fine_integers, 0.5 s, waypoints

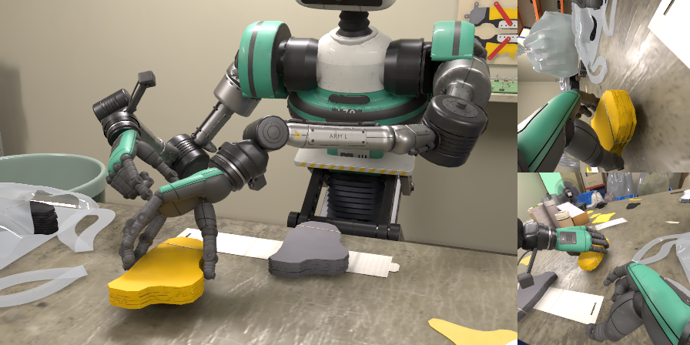R 553 -235 74, 1 76 -65, 100 0 1, 47, tips 15 4 124, 16 89 125, 6 44 74, -10 40 67, -21 39 59. L 741 -122 43, 66 11 -74, -20 98 -3, 89, tips 15 3 125, 21 -100 126, 4 -102 126, -12 -96 122, -28 -97 106. Base. Camera 1303 198 365, -90 -32 -29, -33 94 -1
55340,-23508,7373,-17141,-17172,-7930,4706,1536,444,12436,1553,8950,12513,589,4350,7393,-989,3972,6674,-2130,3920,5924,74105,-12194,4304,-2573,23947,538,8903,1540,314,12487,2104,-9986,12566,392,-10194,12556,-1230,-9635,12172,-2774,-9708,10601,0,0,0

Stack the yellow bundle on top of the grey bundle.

55321,-23486,7385,-17147,-17178,-7927,4710,1534,466,12437,1553,8969,12511,588,4349,7382,-998,3983,6659,-2079,3965,5958,60593,-670,6799,-2574,23969,550,7422,1535,-178,12577,2100,-9798,12614,387,-9968,12547,-1239,-9701,12177,-2781,-9790,10540,-2,5,1
